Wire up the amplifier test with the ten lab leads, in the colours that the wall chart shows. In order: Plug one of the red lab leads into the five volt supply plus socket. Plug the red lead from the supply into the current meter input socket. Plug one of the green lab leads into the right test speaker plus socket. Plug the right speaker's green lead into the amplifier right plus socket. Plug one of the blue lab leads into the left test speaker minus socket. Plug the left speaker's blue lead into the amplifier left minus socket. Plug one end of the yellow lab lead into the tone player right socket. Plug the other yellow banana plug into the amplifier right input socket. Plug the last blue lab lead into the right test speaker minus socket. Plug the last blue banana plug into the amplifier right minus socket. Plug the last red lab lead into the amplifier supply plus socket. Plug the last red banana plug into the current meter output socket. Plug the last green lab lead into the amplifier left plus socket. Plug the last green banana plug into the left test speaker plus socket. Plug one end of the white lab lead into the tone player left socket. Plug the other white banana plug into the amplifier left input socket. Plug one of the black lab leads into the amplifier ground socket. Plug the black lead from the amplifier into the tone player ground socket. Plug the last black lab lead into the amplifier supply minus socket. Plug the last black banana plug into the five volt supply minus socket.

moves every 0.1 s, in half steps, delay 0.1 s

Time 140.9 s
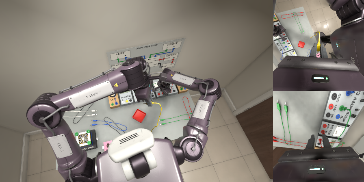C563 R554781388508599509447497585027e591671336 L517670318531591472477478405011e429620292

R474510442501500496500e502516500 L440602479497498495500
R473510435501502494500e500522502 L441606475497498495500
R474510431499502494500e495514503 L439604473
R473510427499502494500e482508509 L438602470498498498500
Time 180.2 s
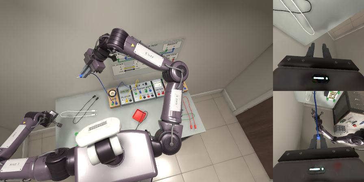C563 R435668356433567468548507413011e546649347 L348784336474593527445509417027e351685250

hold
hold
B500499500
L502498498 B499493500
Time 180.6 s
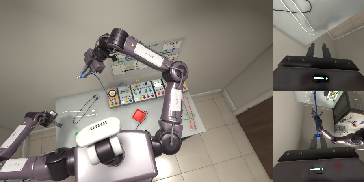C563 R435668356433567468548507413011e546649347 L348784336474593527445509417027e351685250

B498483500
R510498498500500500500 B497473500
B495463499
B494455499
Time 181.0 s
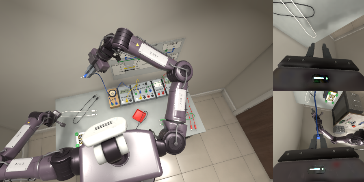C563 R442668357434568468549506413011e553649348 L356784336474593528445510417027e357685251

B493448499
B493443499
B492439499
R500498498 B492436499
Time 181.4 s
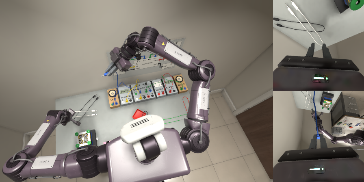C563 R468668359433568468548507413011e576649349 L381784339474593528445509417027e380685253

B492435499
B492435499
B492436499
B492439499
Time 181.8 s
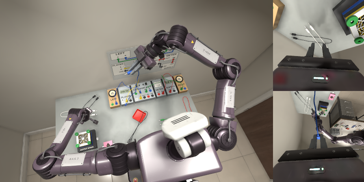C563 R494667361433568469548507412011e604649351 L407784341474593528445509417027e409685255

B493443499
B493450499
B494457500
R497500495 B496465500
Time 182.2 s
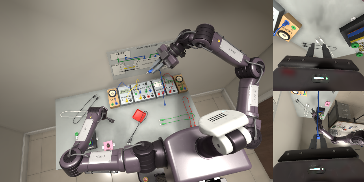C563 R523667363433567469548507412011e630649352 L436783343474592528445509417027e435685257

B497474500
B498484499
B499493500
hold
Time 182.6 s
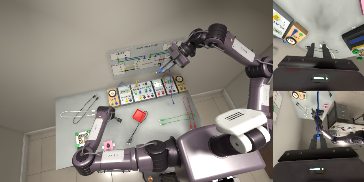C563 R534667364433567469547507412011e642649353 L446783344474592528444509417027e447685258

hold
hold
hold
hold
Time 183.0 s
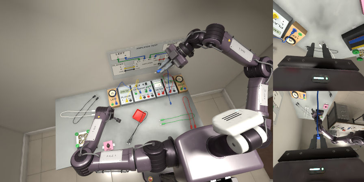C563 R531668363434568469548506412011e643649353 L444784344474593528445509417027e447685258

hold
hold
hold
hold
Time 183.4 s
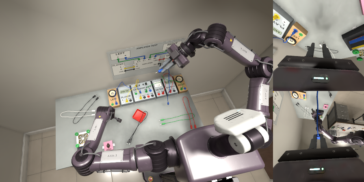C563 R533667363433568469548507412011e643649353 L445784344474593528445509417027e447685258

hold
hold
R509500497 L504496499
R510506498 L508498501497508504500
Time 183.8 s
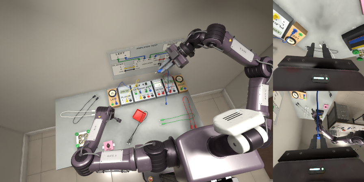C563 R532668363433568469548507412011e643649353 L445784344474593528445509417027e447685258

R515512496 L514502504495520507500
R523524493 L521506505488538510500
R534536491 L531510507481556515500
R544546490 L543512512479572521500
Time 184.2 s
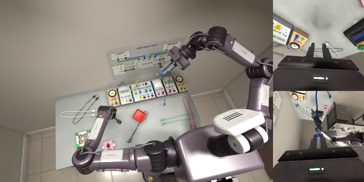C563 R536672363433568469548507412011e646652354 L448785345474593527428500431027e447687260

R552554490 L552514516476582523500
R558560489 L560516517475584520500
R561562487 L564516520477586519500
R561562487 L568514520479586519500
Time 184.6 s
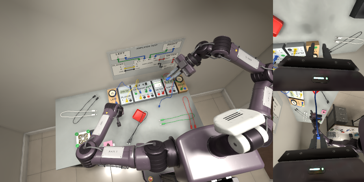C563 R545683361433567469547507412011e658661353 L458788348475593526404481479027e448692266

R561562485 L570512519481586517500
R563562485 L572512519481588517500e510520544
R565560487e557526468 L574512519483588518500e513518548
R567560488 L578510520485588518500
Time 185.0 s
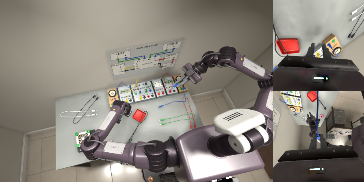C563 R560699358433568469547507412011e672670348 L475792353481594527421469554027e450697274

R567560486 L578510518485588518500
R565558485 L578510518485586518500
R565556487 L578508518487586518500
R567556488 L578508518487588520500
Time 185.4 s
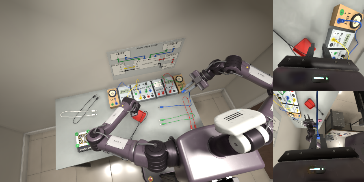C563 R574712355433567469548507412011e684676339 L493795358486595527477470593027e454702284

R567558486 L576508518487588522500e531510565
R567556488 L577506516487588522500e536508568
R567556488 L575506515486586524500e540508569
R565556487 L573506513486586524500e548506570
